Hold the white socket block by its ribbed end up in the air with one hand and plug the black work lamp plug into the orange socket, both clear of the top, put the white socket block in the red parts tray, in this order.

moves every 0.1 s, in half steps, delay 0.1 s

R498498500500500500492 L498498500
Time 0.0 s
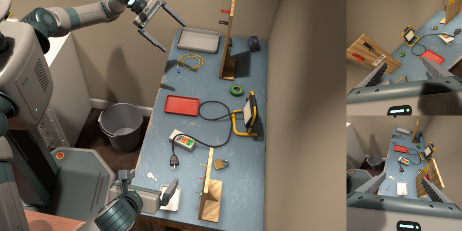C552 R488724365529563572595487473128e403732297 L505716519576556468442536427128e421736594

R498500504498500500500
R501504510494498502491 L498498500
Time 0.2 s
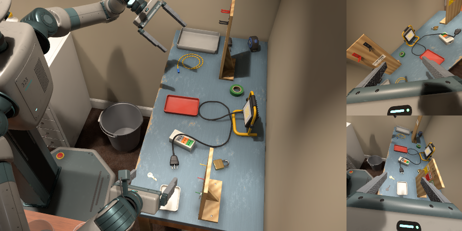C552 R488724364529563572595487473120e403732297 L505716519576557468442536427128e421736594

R504512524486498503500
R509520541476496504491
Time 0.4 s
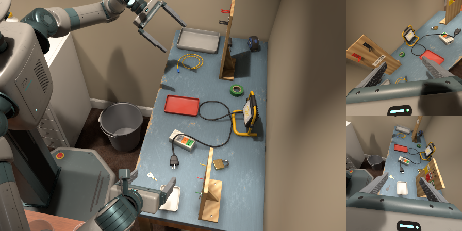C552 R488725366528565570596487474112e405732298 L505716519576557468442536427128e421736594

R512526553467494505500
R515530563461492507492
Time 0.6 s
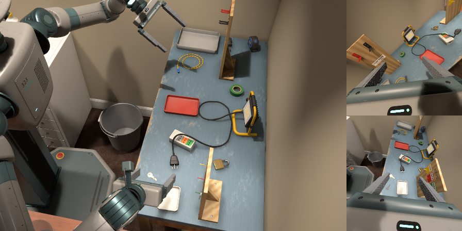C552 R489727370526571565596486476103e410730300 L505716519576557468442536427128e421736594

R517532568457492509500
R518534570455492508492
